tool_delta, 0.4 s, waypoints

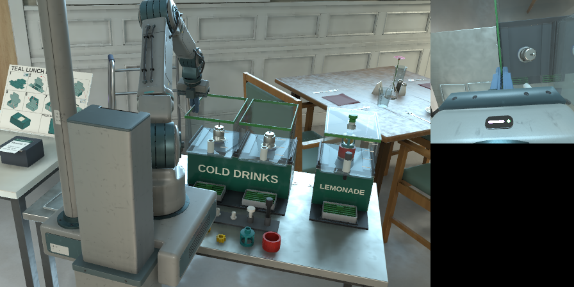R -58 611 1636, 8 96 27, 97 -1 -25, 3. Base. Camera 1620, 1 42 91, 100 -3 0

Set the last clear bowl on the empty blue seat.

R500501500500500500515 B500500500
